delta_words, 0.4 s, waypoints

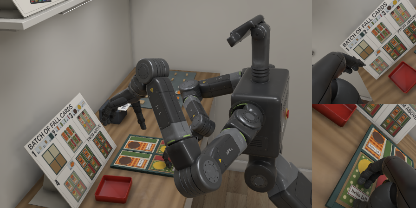R 53 896 1154, -1 100 0, -97 -1 26, 27, tips 15 26 124, 24 68 125, 6 68 125, -10 41 64, -21 39 59. L -108 558 937, 0 100 0, 91 0 -41, 96, tips 15 12 123, 21 -106 124, 4 -106 125, -13 -107 122, -28 -104 102. Base. Camera 1725, -1 47 88, 100 3 0

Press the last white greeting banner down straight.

R right 11 up 9 near 3 tipnear 1 tipright 2t500500500i500500500m500500500r500500501l500500500 L away 1 tipaway 0 B500501500
